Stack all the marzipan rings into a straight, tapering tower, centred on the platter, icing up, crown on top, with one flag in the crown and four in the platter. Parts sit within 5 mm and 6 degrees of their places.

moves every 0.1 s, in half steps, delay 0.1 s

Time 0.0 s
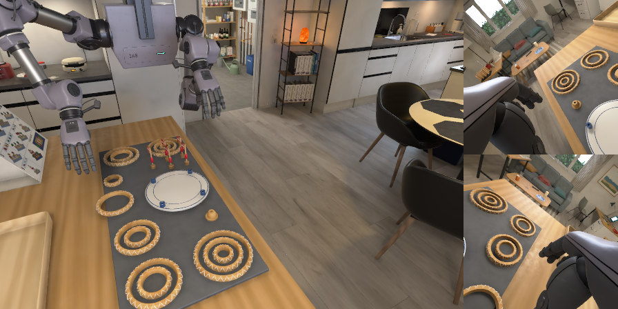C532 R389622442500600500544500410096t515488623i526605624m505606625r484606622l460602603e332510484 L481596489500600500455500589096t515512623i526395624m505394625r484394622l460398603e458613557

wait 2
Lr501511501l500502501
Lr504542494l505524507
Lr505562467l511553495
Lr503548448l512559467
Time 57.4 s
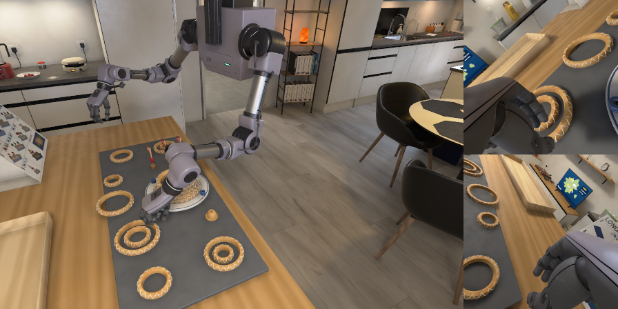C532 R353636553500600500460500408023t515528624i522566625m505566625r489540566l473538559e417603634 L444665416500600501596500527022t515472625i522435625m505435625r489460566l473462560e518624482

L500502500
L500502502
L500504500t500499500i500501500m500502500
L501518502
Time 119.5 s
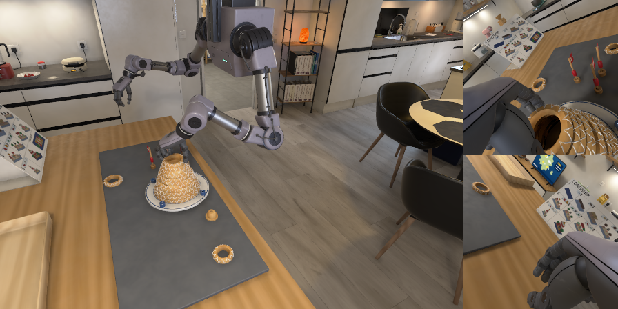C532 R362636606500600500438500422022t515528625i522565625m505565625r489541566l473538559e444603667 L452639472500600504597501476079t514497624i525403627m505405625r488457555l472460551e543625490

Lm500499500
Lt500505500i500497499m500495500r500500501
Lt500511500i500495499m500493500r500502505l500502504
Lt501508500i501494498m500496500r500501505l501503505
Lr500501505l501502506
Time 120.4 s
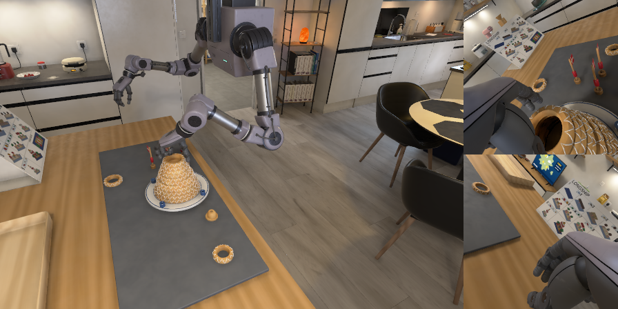C532 R362636606500600500438500422022t515528625i522565625m505565625r489541566l473538559e444603667 L452636472500600504597501476095t515507624i526396625m505399625r489460565l473463559e542624488

L485452503500506500500i500502501r500500501
L457454508498514500500i500503500
L426472515498518500500i500502500
L405500520498520500500
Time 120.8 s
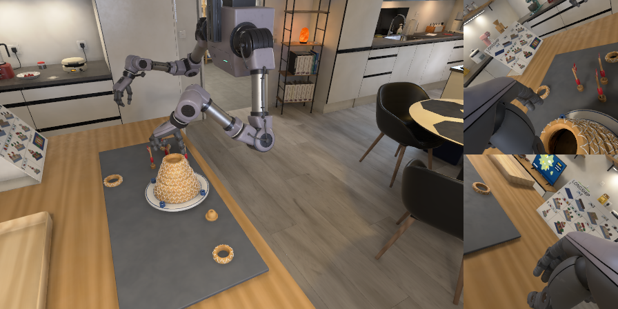C532 R362636606500600500438500422022t515528625i522565625m505565625r489541566l473538559e444603667 L444628473500600503595501468093t515507624i525400625m505399625r489460566l473462559e525627491

L395524524498520500500
L395534526498518500500
L397542524496514501500
L398548522496514501500
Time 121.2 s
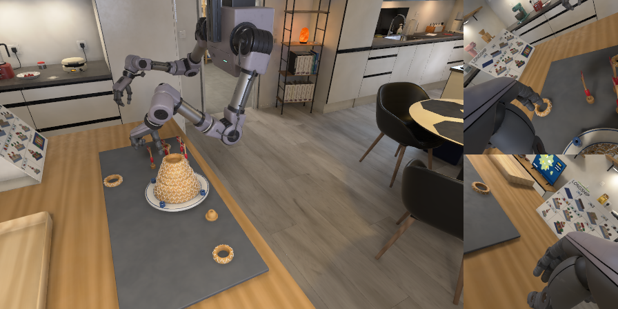C532 R362636606500600500438500422022t515528625i522565625m505565625r489541566l473538559e444603667 L422634479501600502590501456093t515507624i525399625m505399625r489460566l473462559e498624507

L400552521498512501500
L401556519498510501500
L405562518498508501500
L409566519498508501500
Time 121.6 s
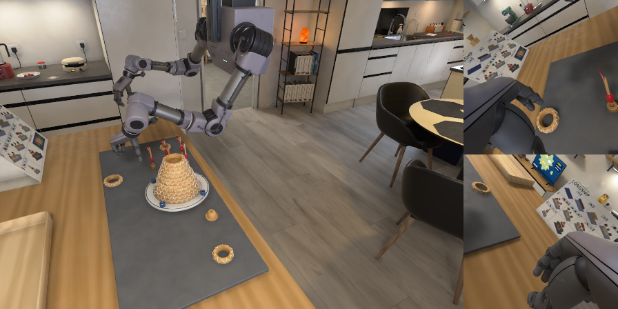C532 R362636606500600500438500422022t515528625i522565625m505565625r489541566l473538559e444603667 L401646483501600501586500448093t515507624i525399625m505399625r489460566l473462559e484618511

L411570517498506501500
L416574515498504501500
L427568511497504503500
L444558509
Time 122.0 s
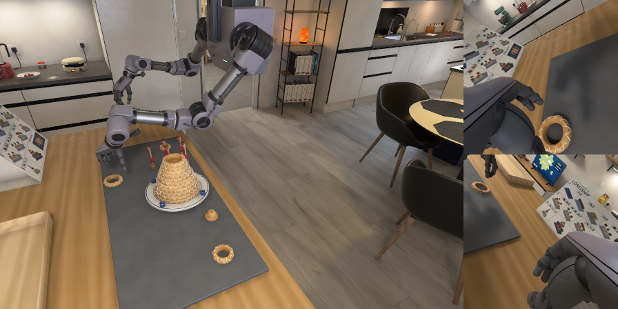C532 R362636606500600500438500422022t515528625i522565625m505565625r489541566l473538559e444603667 L384660487501600500583499444093t515507624i525399625m505399625r489460566l473462559e472610509

L464542504
L486520499
hold
L503502497500500500500
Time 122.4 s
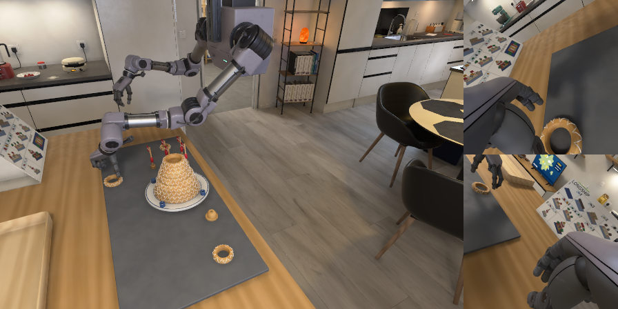C532 R362636606500600500438500422022t515528625i522565625m505565625r489541566l473538559e444603667 L379665488500600500583500444093t515507624i525399625m505399625r489460566l473462559e469607507

hold
hold
L500516500t500497500i500504500m500504500
L502530500t500497501i500502501m500502501
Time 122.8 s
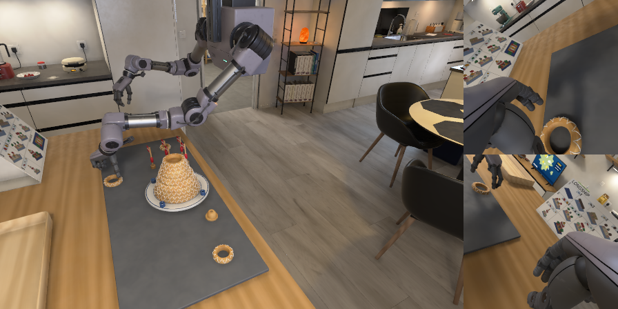C532 R362636606500600500438500422022t515528625i522565625m505565625r489541566l473538559e444603667 L379666488500600500583500444091t515506625i525401625m505400625r489460566l473462559e469606507

L502540500t500492502i500504501m500504501r500500498l500500499
L502540500t500498500i500502500m500502500r500501500l500500501
L500534500t500499500i500500499l500500501
L500524500t500497500i500501500m500502500r500500498l500500499
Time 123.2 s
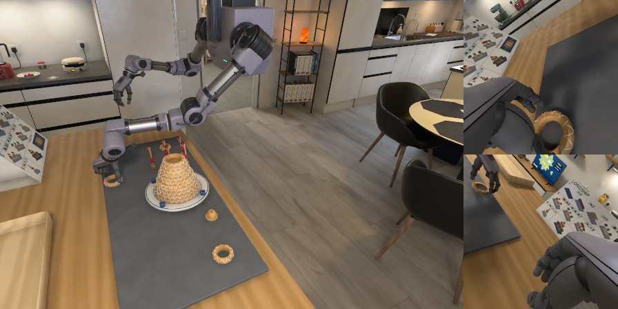C532 R362636606500600500438500422022t515528625i522565625m505565625r489541566l473538559e444603667 L380674488501600500583499444083t515502625i525404626m505404626r489460566l473463560e468606505

L500512500t500503499i500499500m500499500r500499500l500500499
L500506500t500503499m500500499l500500501
Lt500499500i500502500m500502500r500500501l500499500
Lt500501500i500499500m500499500r500500501l500500501
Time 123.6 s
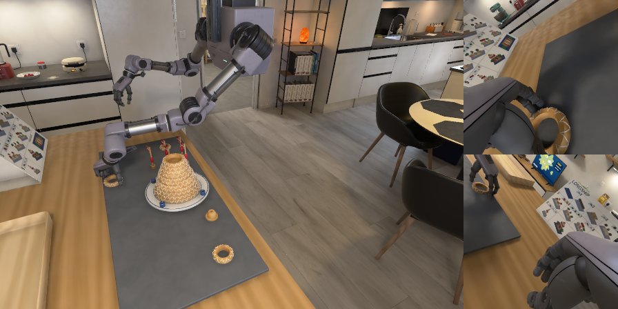C532 R362636606500600500438500422022t515528625i522565625m505565625r489541566l473538559e444603667 L380675488500600500583500444084t515503625i525404626m505404625r489460566l473462559e467605505

Lt500496500i500501500m500502500r500500499l500500499
Lt500500499m500503500r500500501l500501500
Lt500498499i500503499m500505500
Lt500497499i500503499m500505500r500500501
Lt500495500i500504500m500505500
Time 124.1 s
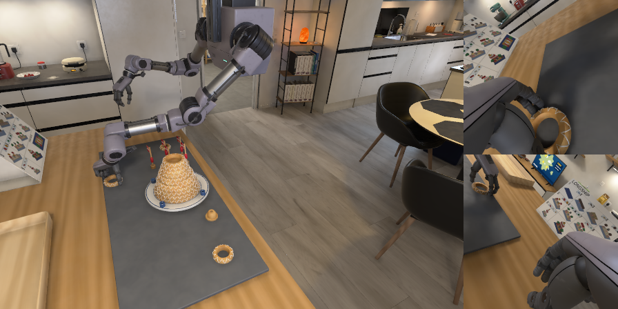C532 R362636606500600500438500422022t515528625i522565625m505565625r489541566l473538559e444603667 L380675488500600500583500444078t515500624i525406625m505408625r489460567l473463559e467605505

Lt500494500i499506500m500505500
Lt500494500i499506500m500505500
Lt500499500i500505500m500501500
Lt500498500i500501500
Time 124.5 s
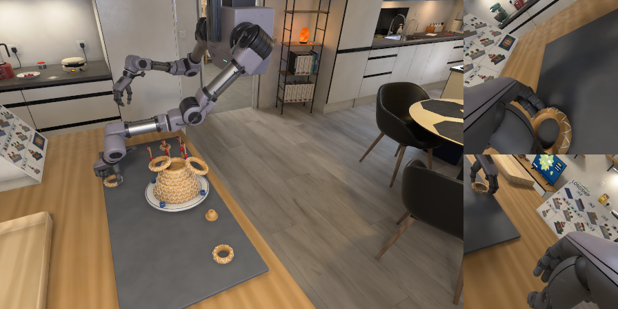C532 R362636606500600500438500422022t515528625i522565625m505565625r489541566l473538559e444603667 L380675488500600500583500444069t515496624i524412625m505413625r489460567l473463559e467605505

Lt500492500i500502500m500503499r500500499l500499499
Lt500487500i500504500m500505499r500500497l500500498
Lt500486500i500506500m500506499l500500497
Lr500500497
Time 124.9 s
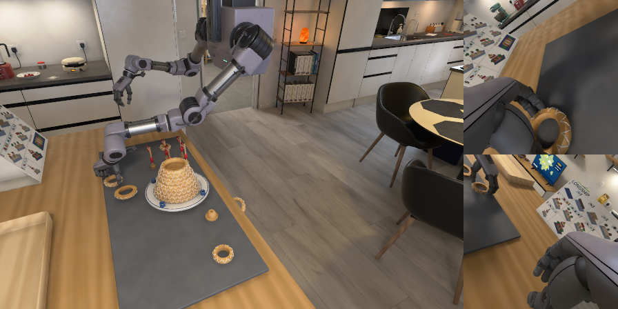C532 R362636606500600500438500422022t515528625i522565625m505565625r489541566l473538559e444603667 L380675488500600500583500444066t515494624i524412625m505413625r489460565l473463558e467605505

Li499507500m500508499r500500497l500500498
Lt501488500r500500497l500500498
Lr500500497l500500498
hold
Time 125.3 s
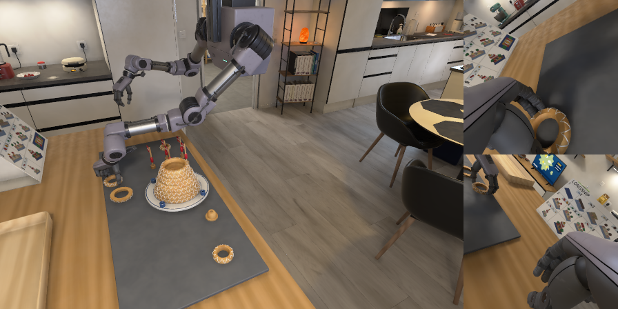C532 R362636606500600500438500422022t515528625i522565625m505565625r489541566l473538559e444603667 L380675488500600500583500444065t515493624i524413625m505414625r489460561l473463555e467605505

Lm500506500r500499497l500499498
hold
hold
Lt502488500r500499498l500499499
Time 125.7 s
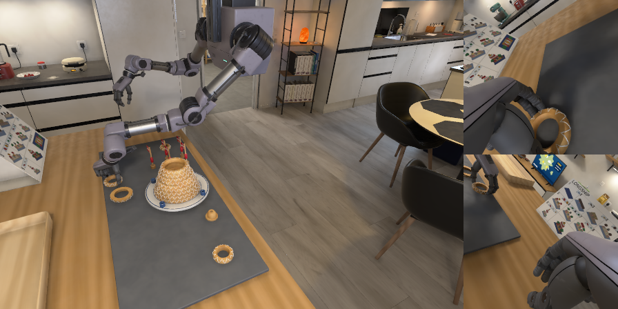C532 R362636606500600500438500422022t515528625i522565625m505565625r489541566l473538559e444603667 L380675488500600500583500444065t515493624i524414625m505414625r488459558l473462553e467605505

hold
L500496500
L500488500r500499500l500499499
L500476500
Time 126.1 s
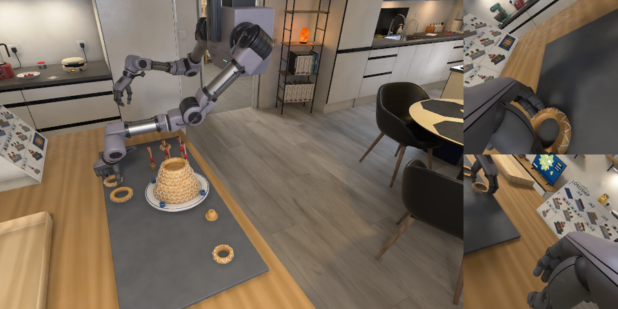C532 R362636606500600500438500422022t515528625i522565625m505565625r489541566l473538559e444603667 L380675488500600500583500444065t516493625i524414625m505414625r488458556l472461552e468605505

L500464500
L515448497
L541432492
L571424487
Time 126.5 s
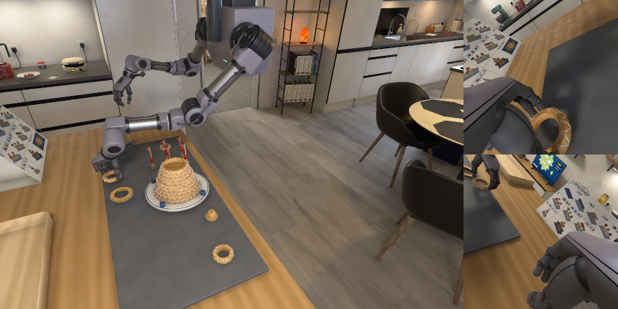C532 R361636606500600500438500422022t515528625i522565625m505565625r489541566l473538559e444603667 L382666487500600500583500444064t516493625i524414625m505414625r488457556l472460551e472610508

L589420481
L600418477
L600422477
L602426478
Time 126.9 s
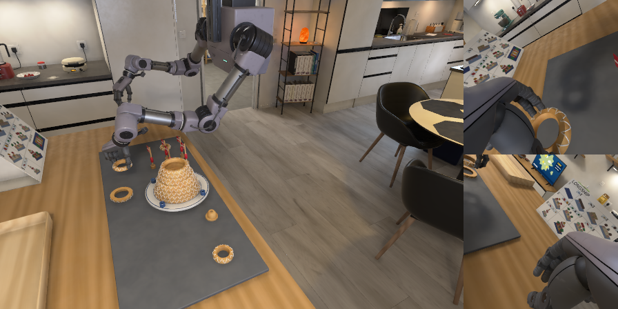C532 R362636606500600500438500422022t515528625i522565625m505565625r489541566l473538559e444603667 L400649483499600499583500444064t516493625i524414625m505414625r488457556l472460551e485619511

L607428477
L609436475
L613442474t500488499
L620456474
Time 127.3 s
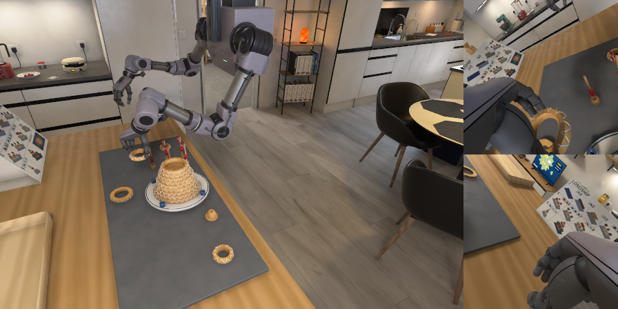C532 R362636606500600500438500422022t515528625i522565625m505565625r489541566l473538559e444603667 L422634479499600499583500444064t516493625i524414625m505414625r488457556l472460551e500625503

L622470472
L611488476
L594502480
L563508488
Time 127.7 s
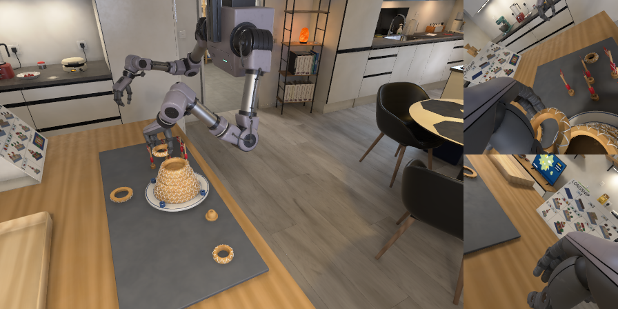C532 R362636606500600500438500422022t515528625i522565625m505565625r489541566l473538559e444603667 L446629473500600499583500444064t515493624i524414625m505414625r488457556l472460551e530624482

L530504495
hold
hold
hold
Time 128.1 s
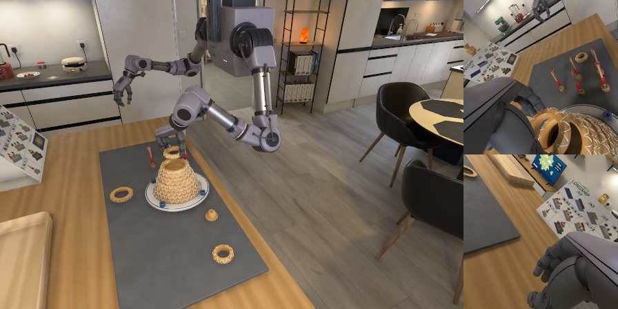C532 R362636606500600500438500422022t515528625i522565625m505565625r489541566l473538559e444603667 L452630473500600500583500444064t515493624i524414625m505414625r488457556l472460551e538621477

L482502473500494500500
L462506443500486500500
L442514416500476500500
L435528404500466502500
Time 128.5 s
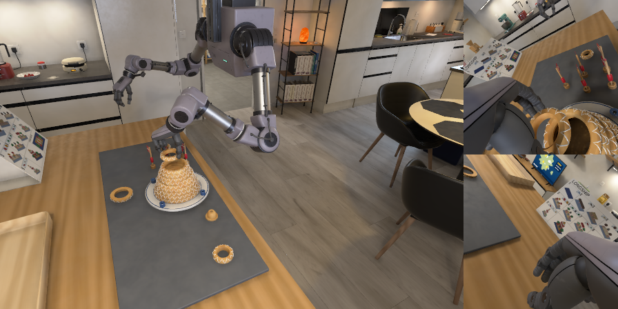C532 R362636606500600500438500422022t515528625i522565625m505565625r489541566l473538559e444603667 L447631465500600500586500450064t515493624i524414625m505414625r488457556l472460551e532619473

L433546401500460502500
L437560404500456502500
L442576416500456500500
L449592424498456500500
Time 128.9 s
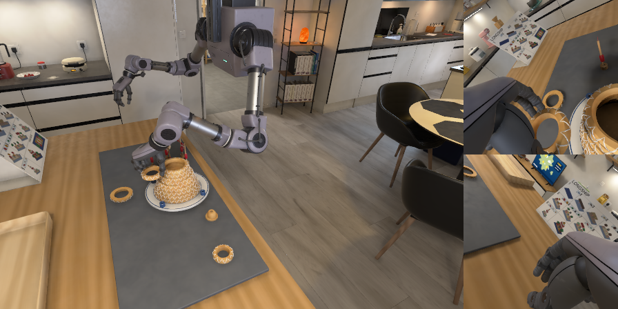C532 R362636606500600500438500422022t515528625i522565625m505565625r489541566l473538559e444603667 L433641445500600502597501476064t515493624i524414625m505414625r488457556l472460551e521620474

L458602436498460501500
L466606446498464501500
L475596461498472501500
L481576475496480501500
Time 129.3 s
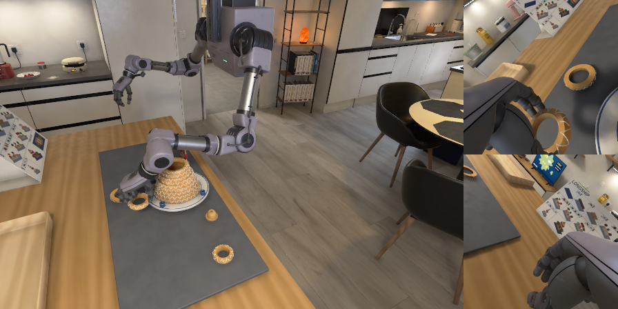C532 R362636606500600500438500422022t515528625i522565625m505565625r489541566l473538559e444603667 L425662432500600502600500503064t515493624i524414625m505414625r488457556l472460551e512621479

L491546487496488501500
hold
hold
hold
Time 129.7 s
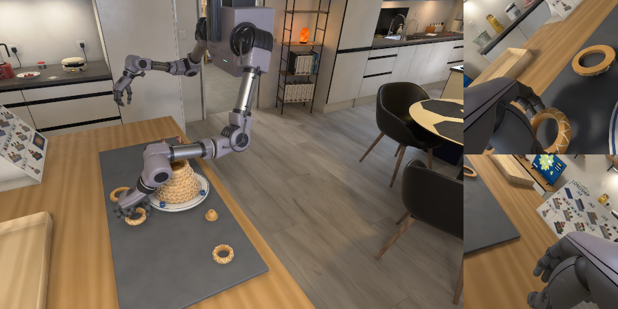C532 R362636606500600500438500422022t515528625i522565625m505565625r489541566l473538559e444603667 L423670429499600500599501510064t515493624i524414625m505414625r488457556l472460551e510621481

L500514500
L498528500
L498530500500500502500
L500524500
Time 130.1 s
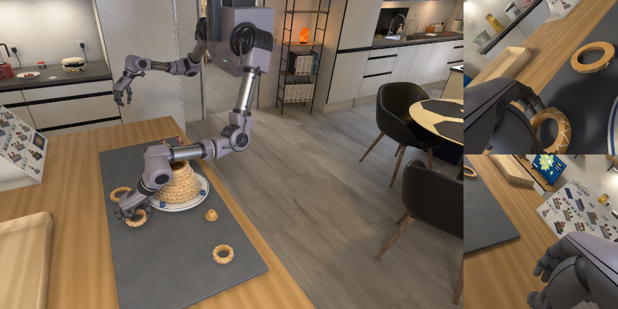C532 R362636606500600500438500422022t515528625i522565625m505565625r489541566l473538559e444603667 L423674429499600500599501510064t515493624i524414625m505414625r488457556l472460551e509621481

hold
hold
hold
Lt501491500i500505500m500505499
Lt500497500i500502500m500502500
